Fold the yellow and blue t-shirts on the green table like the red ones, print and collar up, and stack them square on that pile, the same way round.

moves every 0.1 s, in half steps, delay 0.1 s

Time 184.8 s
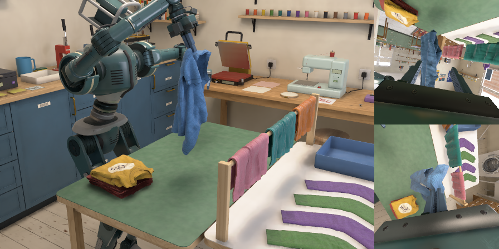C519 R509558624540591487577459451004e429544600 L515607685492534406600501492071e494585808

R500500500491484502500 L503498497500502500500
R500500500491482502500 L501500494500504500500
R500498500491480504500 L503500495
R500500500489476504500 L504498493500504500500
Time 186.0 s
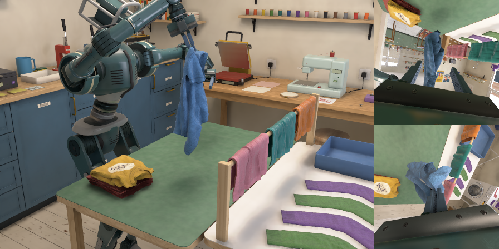C519 R509558624540591486592461508004e429545600 L518606681484533407598500483071e500583803

R498500500487468505500 L504498491500504500500
R498500500487468505500 L504498491500506500500
R500500500487468505500 L504498491500506502500
R500500500487468505500 L506498493498506502500
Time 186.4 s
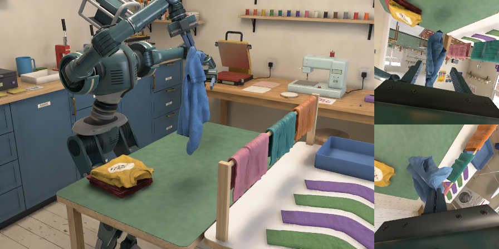C519 R509558624539591487588467535004e430545600 L519606679479532408598501479071e502582800

R500498500487470505500 L506498493498504500500
R500498500487470503500 L506498493500504500500
R500500502487472503500 L502498492500504500500
R500500500487472503500 L504498493500504500500e509492488
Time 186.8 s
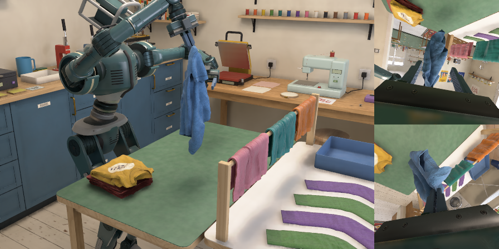C519 R509558624540591487580473554004e430545600 L519606678477532408597501476071e504582798

R500500500488474506500 L504498493498504500500e509492488
R500500500491476504500 L503498495498504500500
R500500500491478504500 L503500495500504500500
R500498500491480502500
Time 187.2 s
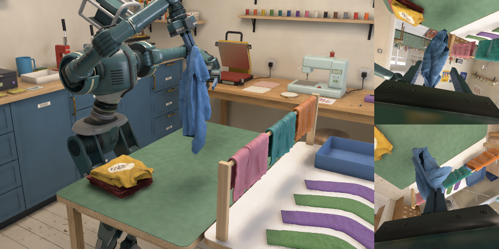C519 R509558624539591487568481570004e430545600 L521605676474531409596500473071e506581796

R500500500491482502500 L503500497500502500500
R500500500493486503500 L503498497500502500500
R500500500496492501500 L501498496500502500500
hold
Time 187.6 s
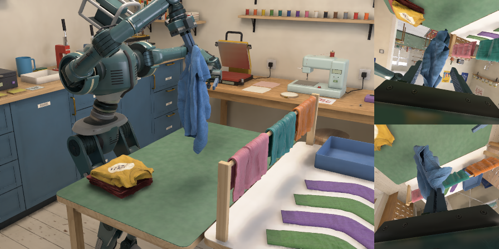C519 R509558624540591487562484577004e430545600 L521605676473531409596500471071e507581795

hold
hold
hold
hold
hold
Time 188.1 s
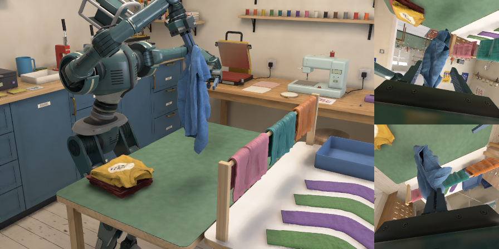C519 R509558624540591487562484576004e430545600 L521605676473531409596500471071e507581795

hold
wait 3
R500500500502504500500 L499498496
R500500500505510503500 L496494489498500502500
R500500500507516504500 L496492483496498501500e508508492
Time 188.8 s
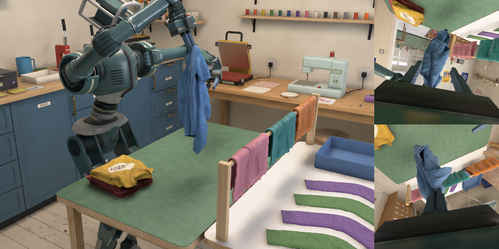C519 R509558624539591487564483575004e430545600 L521605675473531409596500472071e507580795

R500500500509520504500e500486510 L494490480e509510490
R500500502509524504500e495480513 L493490478498498502500
R500498502512526503500 L491486475496498501500
R500498500512526503500 L493488476496498501500
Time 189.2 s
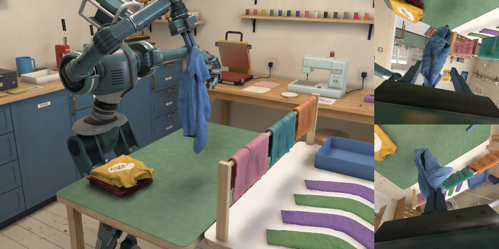C519 R509558624534593487576481563004e430542603 L519603671474529408596501473071e509582792

R500500498511526505500 L493488476496498501500
R500500500511524505500 L493488476e511506486
R500500500511522505500e500490510 L493488478496498501500
R500500500509518504500 L496492483
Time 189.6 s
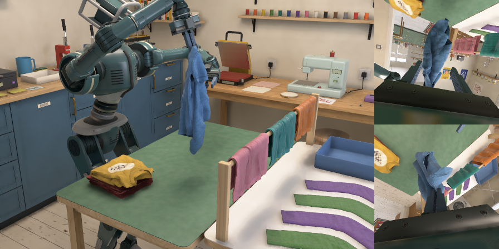C519 R509558624529595490587479544004e431541605 L518600665475526407597501474071e511582789

R500500500508516502500e496486507 L495492487
R500500500504510501500 L498496491e505508497
R498498500 Le502510498
hold
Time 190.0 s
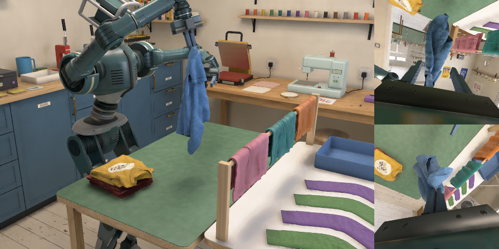C519 R509558624527596491590478537004e431540606 L517599663475525406597501475071e512583788

L502500500498500500500
hold
hold
hold
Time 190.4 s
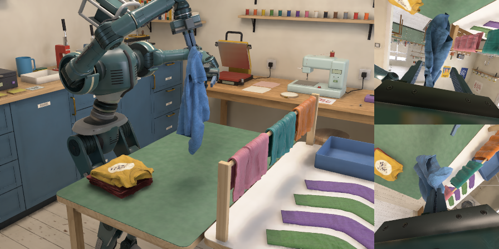C519 R509558624527596491590478537004e431540606 L517599663475524406597500475071e512584788

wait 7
L493502494500500500490
L484504488498500502500
L477506483496500501500
L475508482494500501500e504520491
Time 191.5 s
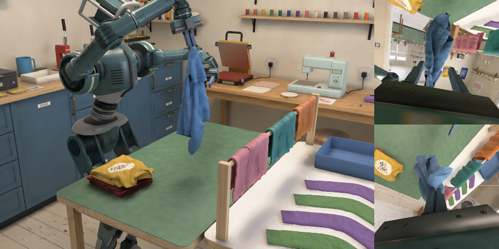C519 R509558624527596491590478537004e431540606 L515600662475523406597501475061e513584787

L474508480493500503500e506526491
L474508480493500503500e505532487
L472506477493500503500
L474508480494500501500
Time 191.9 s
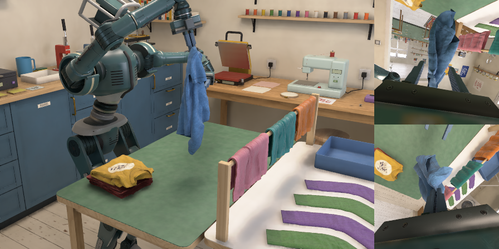C519 R509557624527596491590478537004e431539605 L510601657475518405597501475061e514590784

L477510483494500501500
L485504486e504522491
L490502491498500502500e503514495
L497500497
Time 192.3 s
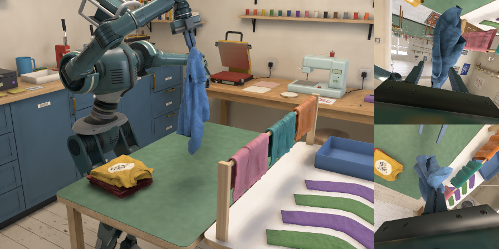C519 R509558624527596491590478537004e431540606 L505603654475515404597501475061e515594782

hold
hold
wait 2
L498502491500500500492
L494504480
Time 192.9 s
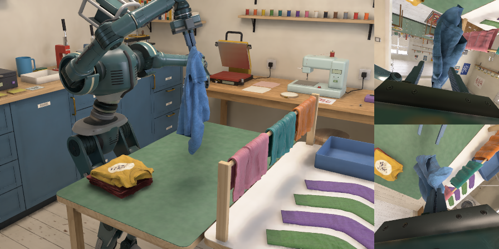C519 R509558624527596491590478537004e431540606 L505603653475514404597501475060e516593781

L491504469
L491504465
L490506463
L488506460
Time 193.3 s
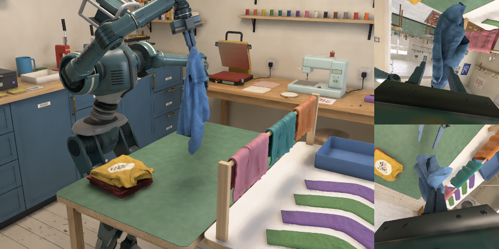C519 R509558624527596491590478537004e431540606 L504603647475514404597501475053e519593774

L488506460
L490504463
L493504470
L493504478
